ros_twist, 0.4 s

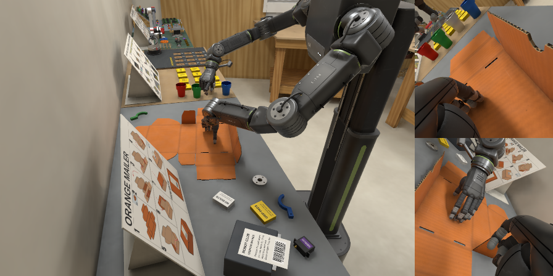R 499 -197 908, 5 11 -99, 35 93 12, 28, tips 13 12 91, 13 68 92, 6 37 62, -8 34 55, -18 33 50. L 483 10 813, 1 0 -100, -14 99 0, 81, tips 13 11 103, 18 -89 104, 4 -89 103, -11 -90 102, -24 -88 86. Base. Camera 497 975 1463, 1 -82 -57, -100 -1 -1

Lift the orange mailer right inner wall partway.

right_twist: {linear: {x: -0.073, y: -0.086, z: -0.115}, angular: {x: 0.00, y: 0.00, z: 0.00}}
right_gripper: {position: 0.028}
right_thumb: {thumb_x: 0.000, thumb_y: 0.000, thumb_z: 0.000}
right_index: {index_x: 0.000, index_y: 0.000, index_z: 0.000}
right_middle: {middle_x: 0.000, middle_y: 0.000, middle_z: 0.000}
right_ring: {ring_x: 0.000, ring_y: 0.000, ring_z: 0.000}
right_little: {little_x: 0.000, little_y: 0.000, little_z: 0.000}
left_twist: {linear: {x: -0.001, y: -0.003, z: -0.001}, angular: {x: 0.01, y: 0.00, z: 0.00}}
left_gripper: {position: 0.081}
left_thumb: {thumb_x: 0.000, thumb_y: 0.000, thumb_z: 0.000}
left_index: {index_x: 0.000, index_y: 0.000, index_z: 0.000}
left_middle: {middle_x: -0.001, middle_y: -0.002, middle_z: 0.002}
left_ring: {ring_x: 0.000, ring_y: 0.000, ring_z: 0.000}
left_little: {little_x: 0.000, little_y: 0.000, little_z: 0.000}
cmd_vel: {linear: {x: 0.000, y: 0.000}, angular: {z: 0.000}}
